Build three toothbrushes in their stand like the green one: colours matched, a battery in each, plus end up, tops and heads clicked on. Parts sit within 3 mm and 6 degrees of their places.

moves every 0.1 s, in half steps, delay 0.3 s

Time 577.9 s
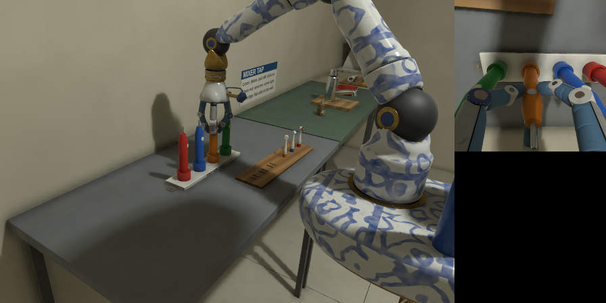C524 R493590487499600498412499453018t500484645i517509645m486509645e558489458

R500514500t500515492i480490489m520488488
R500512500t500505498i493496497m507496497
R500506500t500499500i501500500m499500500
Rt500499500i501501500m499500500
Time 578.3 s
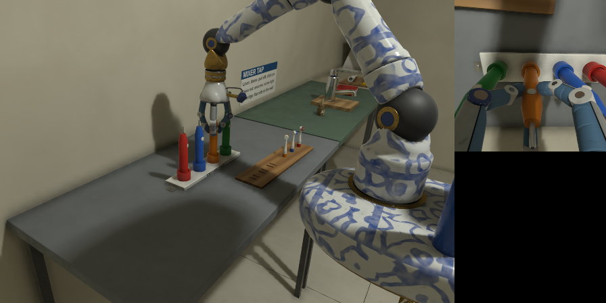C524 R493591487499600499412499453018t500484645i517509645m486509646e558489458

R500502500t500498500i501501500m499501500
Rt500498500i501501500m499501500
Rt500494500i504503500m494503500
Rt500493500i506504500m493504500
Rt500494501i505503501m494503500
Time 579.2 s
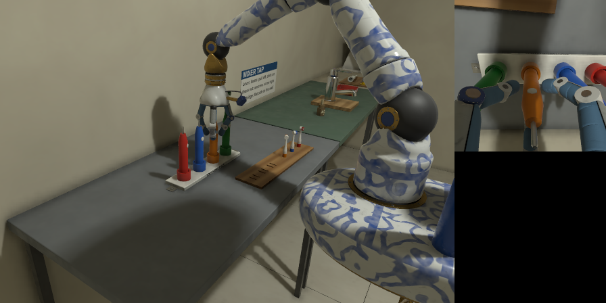C524 R493593487500600498412499453036t500475646i524513646m478513646e557490459

R502410500t500501500i499499500m500499500
R509400498t500508497i490494496m510494496
R520400494502496498500t500501500i499499500m501499500
R539418489504492499500t500507498i492495497m508496497
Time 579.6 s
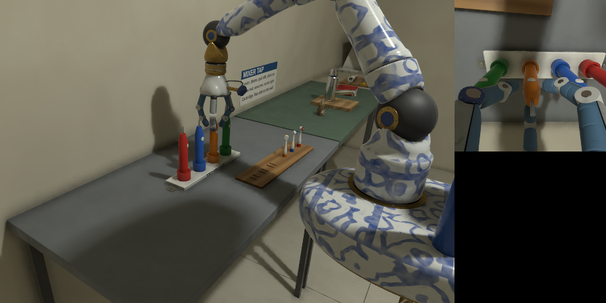C524 R493583487499600499412499453035t500475646i523513646m478513646e560486456

R556440485505488497500t500513495i484491492m516491492
R575470482505482497500t500498501i502501502m497502502
R587500483507478497500
R595526486507476497500t500490504
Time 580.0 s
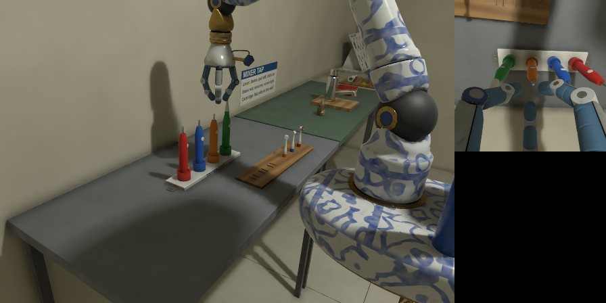C524 R497563485499600500413500451025t500479645i518510645m483510645e566479448

R593538492505472495500
R586542507503468496500
R577540522500464498500
R564538535498464498500
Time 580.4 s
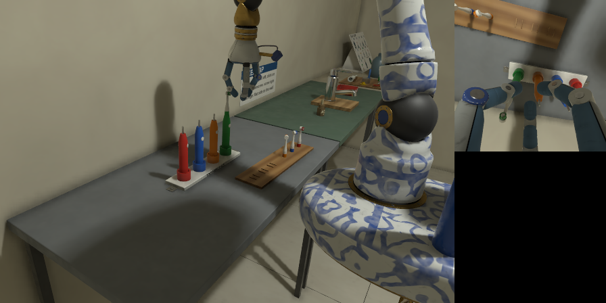C524 R515562482500600505421504438026t500478646i518510646m482510646e577471435

R555534542496464499500e520508535
R546532546494464499500e520512545
R546534546494464499500e517516548
R542538543496464499500e517518546
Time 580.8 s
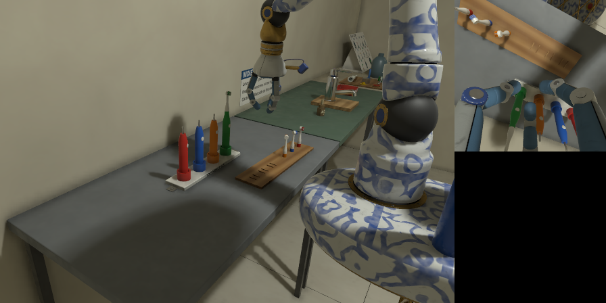C524 R532571486500600506439505421030t500477647i519511647m480511647e582469431

R543542539498464498500
R542548533498464498500
R539550528498466498500
R529542518500474500500
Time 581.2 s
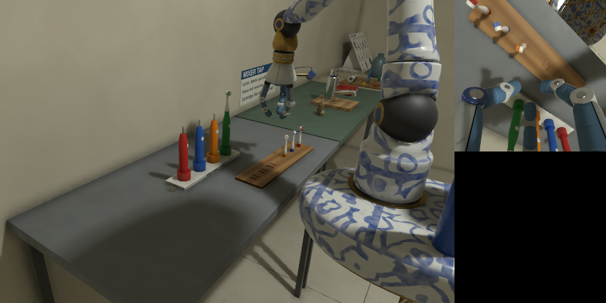C524 R542578495499600502463501407030t500477647i519511647m480511647e586472441

R516532509500482500500
R505516503
R502506502
hold
